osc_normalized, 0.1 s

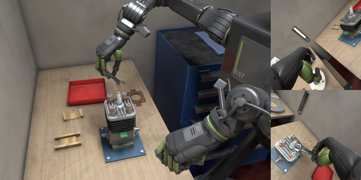R 458 -287 256, 2 -1 -100, 99 13 2, 9, tips 15 34 124, 24 58 125, 6 59 125, -10 43 56, -22 42 51. L 424 137 233, 0 0 -100, -92 39 0, 18, tips 17 -23 106, 17 -70 108, 6 -44 74, -10 -40 66, -21 -39 60. Base. Camera 659 437 706, -31 -76 -57, -92 38 0

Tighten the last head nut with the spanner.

[-0.057, -0.055, -0.037, 0.002, 0.001, -0.143, 1.00, 0.000, 0.000, 0.000, 0.000, 0.000, 0.000, 0.000, 0.000, 0.000, 0.000, 0.000, 0.000, 0.000, 0.000, 0.000, -0.002, -0.002, 0.001, 0.000, 0.000, 0.000, 0.61, 0.000, 0.000, 0.000, 0.000, 0.000, 0.000, 0.000, 0.000, 0.000, 0.000, 0.000, 0.000, 0.000, 0.000, 0.000, 0.000, 0.000, 0.000]
